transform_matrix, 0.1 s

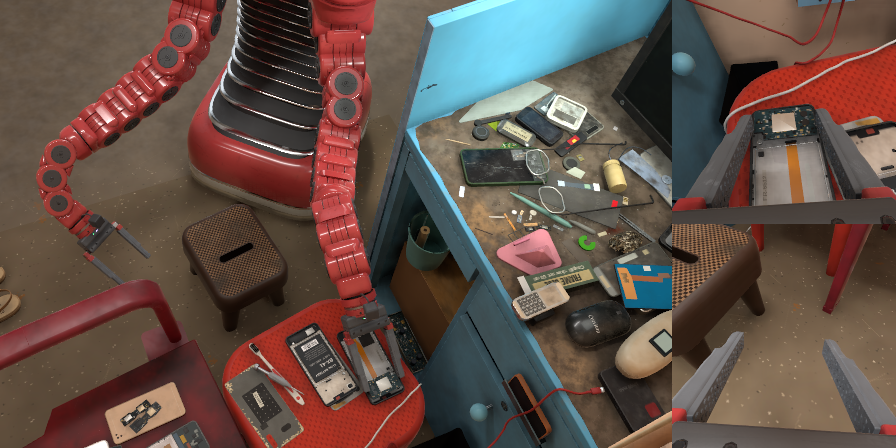R 656 -125 4, 12 79 -60, 98 -20 -6, 80. L 787 524 262, 59 58 -56, 70 -71 0, 63. Camera 1273 486 1534, -52 -11 -85, -35 93 9
right matrix: 0.173 0.977 0.123 0.656 0.581 -0.202 0.788 -0.125 0.795 -0.065 -0.603 0.004; gripper: 0.080
left matrix: 0.404 0.700 0.588 0.787 0.393 -0.714 0.580 0.524 0.826 -0.003 -0.564 0.262; gripper: 0.063

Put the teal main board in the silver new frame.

right matrix: 0.172 0.977 0.124 0.656 0.581 -0.202 0.788 -0.125 0.796 -0.064 -0.602 0.004
left matrix: 0.405 0.700 0.588 0.786 0.392 -0.714 0.580 0.524 0.826 -0.004 -0.564 0.259; gripper: 0.057
